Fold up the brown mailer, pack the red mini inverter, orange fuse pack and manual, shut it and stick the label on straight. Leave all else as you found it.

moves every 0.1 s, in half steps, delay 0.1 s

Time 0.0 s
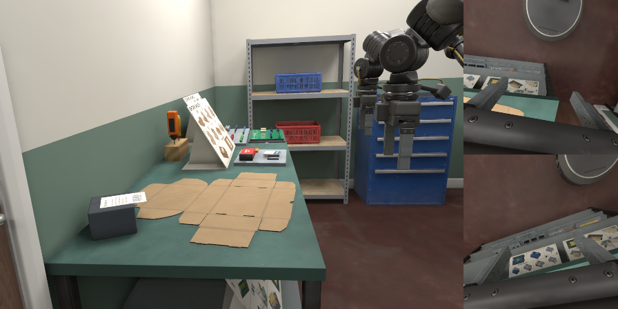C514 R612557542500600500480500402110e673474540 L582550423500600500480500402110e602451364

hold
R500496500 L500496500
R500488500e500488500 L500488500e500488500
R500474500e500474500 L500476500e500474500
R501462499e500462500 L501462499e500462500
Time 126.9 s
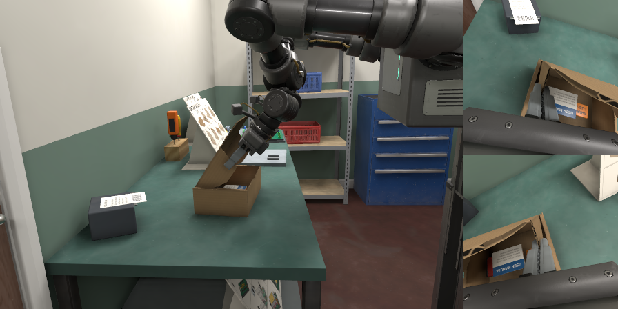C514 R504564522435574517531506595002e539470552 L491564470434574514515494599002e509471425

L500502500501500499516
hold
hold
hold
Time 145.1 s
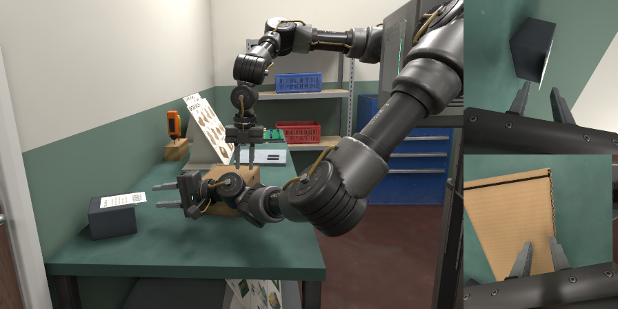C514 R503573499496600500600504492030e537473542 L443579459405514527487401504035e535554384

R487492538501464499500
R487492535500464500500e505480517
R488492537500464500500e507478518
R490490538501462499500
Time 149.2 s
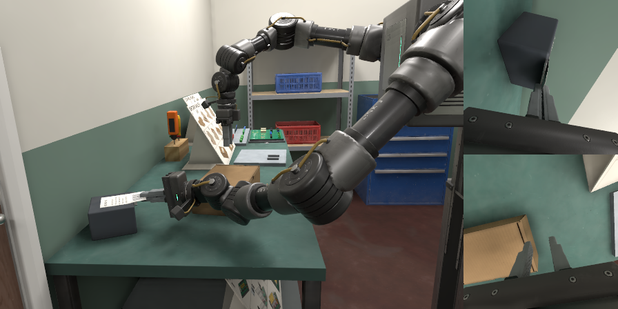C514 R491564539500600500525500597030e542468563 L433580461405513527488401503001e532553392

hold
hold
hold
hold
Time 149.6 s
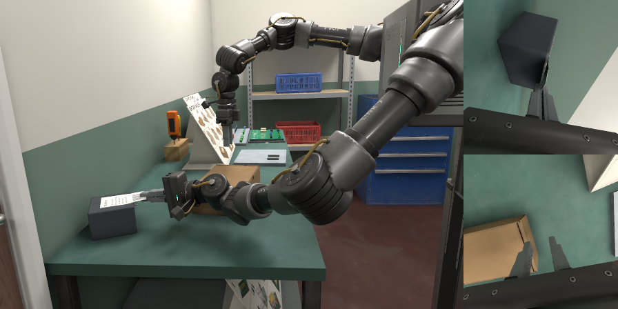C514 R491564539500600500525500597030e542468563 L433580461405512527488401503001e532553392

L513486504
L524464507
L538434502e492480455
L542414498499502499500
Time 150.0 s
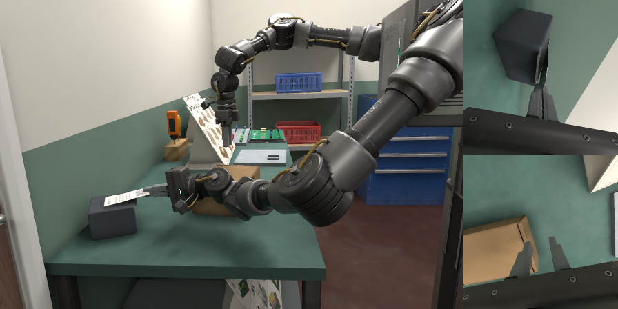C514 R490564539500600500525500597030e542468563 L437573462405514527487401504000e532551387

L554422509500508500500
L563440525503514503500
L576460543503520506500
L587472558503524506500
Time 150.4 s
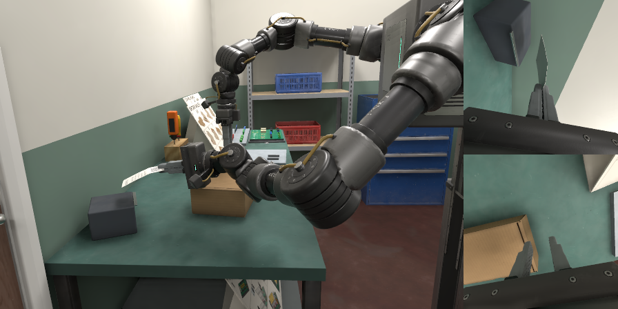C514 R491564539500600500525500597030e542468563 L453559468408512538489401504000e532549379

L593480563503526506500
L593484563504526507500e510512502
L593494563504526507500
L593502563504526507500
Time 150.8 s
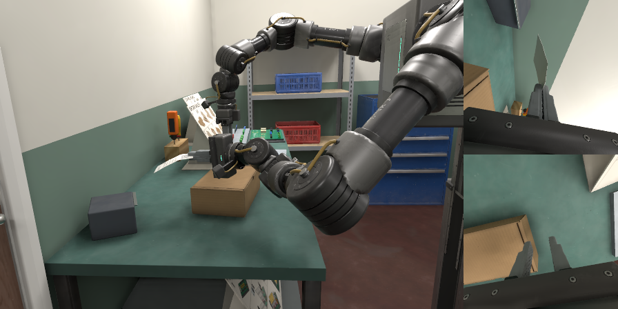C514 R491564539500600500525500597030e542468563 L472557481416507554494400503000e535551379

L593508561503526506500
L594514562504526504500
L594520562504526504500
L591522559503526506500e517520517
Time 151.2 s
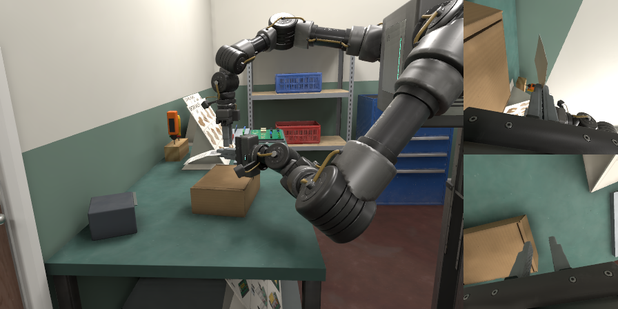C514 R491564539500600500525500597030e542468563 L490559492426503568497400502000e540557382

L574518548503522506500e511512514
L552514533503516503500e508510511
L528508517501508501500e506506506
hold
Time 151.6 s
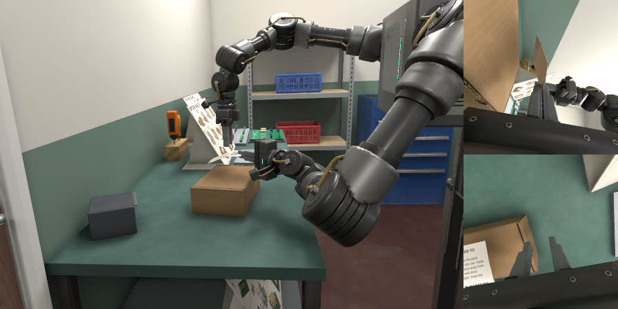C514 R491564539500600500525500597030e542468563 L502562500435500576500400501000e542560385

hold
R500500500 L500500500
R499500493 L500506500
R491506456 L503534500
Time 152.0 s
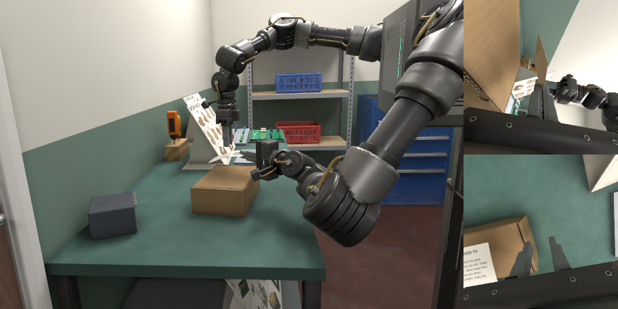C514 R490564538500600500525500597030e542468562 L502563500435500576500400500000e542560385

R483510416 L504562499
R477512394 L504560496
R475512391 L503542494
R479516395 L501520499
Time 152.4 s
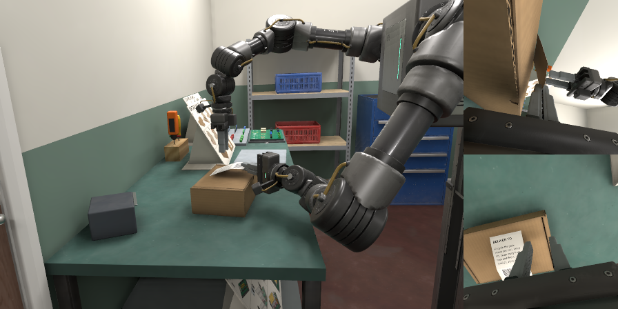C514 R486567519500600500525500597030e537473546 L503574499435500576500400500000e546563386

R480522405
R488544439
R496564470 L500500500
R500558492
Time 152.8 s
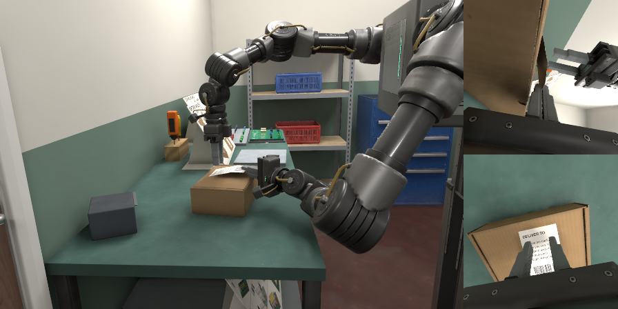C514 R483575505500600500525500597030e535482531 L503575499435500576500400500000e546563386

R500536500 L499500501500500500512
R501514501 L501496501
L503496500
R500508500500498500500 L501494499
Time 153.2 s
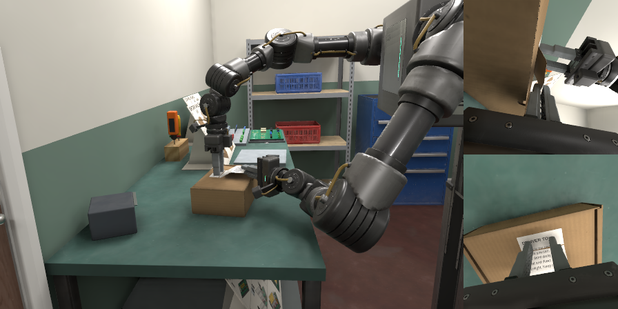C514 R483579504500600500525500597030e535485530 L503574500435500576500400500012e546563386

L501496499
L513498496
L530500490
L536498482e514506483
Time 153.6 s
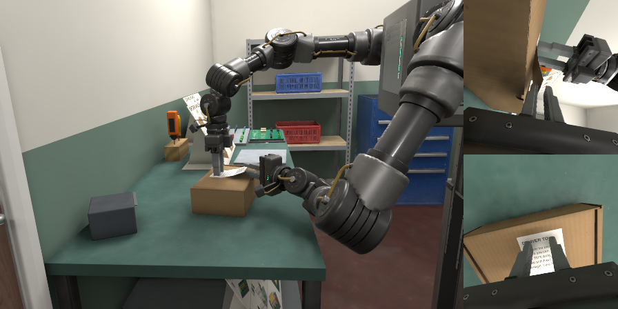C514 R483579504500600500525500597030e535485530 L506573499435500576500400500012e548564385

L530496471500500500528
L513490442
L498482418
L484476404
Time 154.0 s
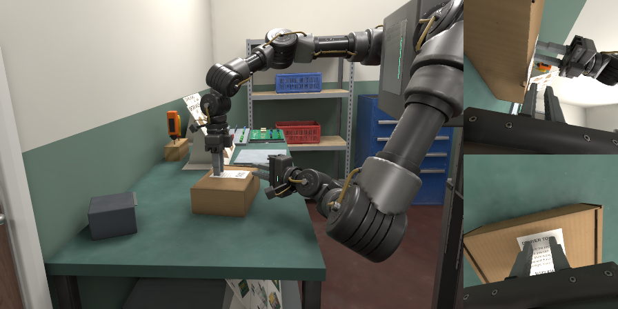C514 R483579504499600500525500597030e535485530 L510570484435501576500400501036e550562374

R503506500 L473474403e491444408
R510494499e500498514 L464474406e488436414
R523484495 L463474408e495434415
R538488493 L467474406e502434419
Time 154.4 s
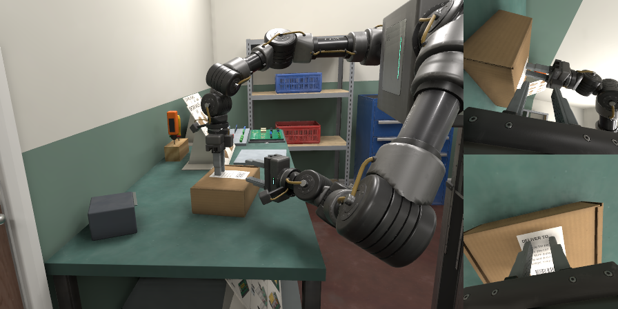C514 R485578504500600500525500597030e535484533 L503566467435501576500400501040e548549354

R548500489 L469472408e507430424
R534514492 L469474408e511428428
R516518496 L466474410
R514502497 L470480426
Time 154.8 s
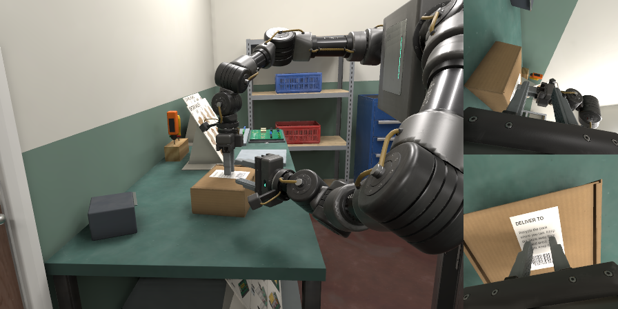C514 R492579502499600500525500597030e535483538 L496559445435500576500400500040e550534339

R526482495 L478484446
R541486491 L490492473
R547500491
R533516493 L500500500
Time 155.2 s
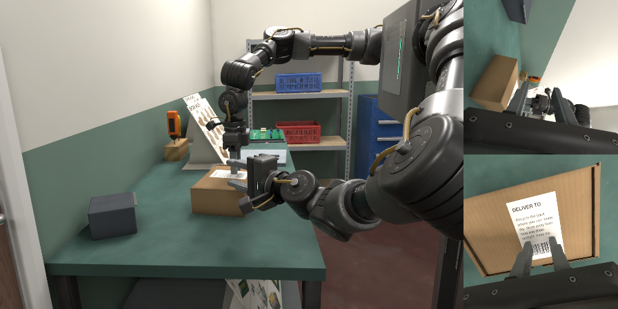C514 R499578500499600500524500597030e536481542 L494558440435500576500400500040e552529334

R514522497
R501516499
L500500500
hold
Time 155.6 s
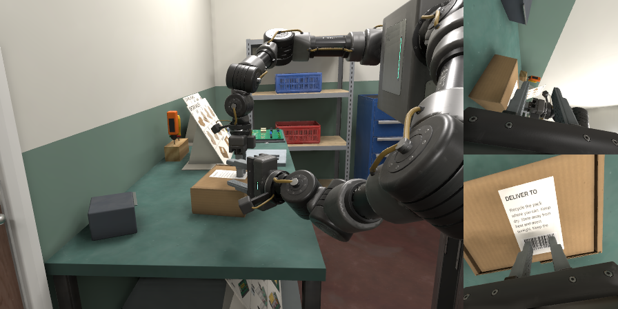C514 R501580500499600500525500597030e536483543 L494558440435500576500400500040e552529334

hold
R504474510499500499540
R510442527
R516434557
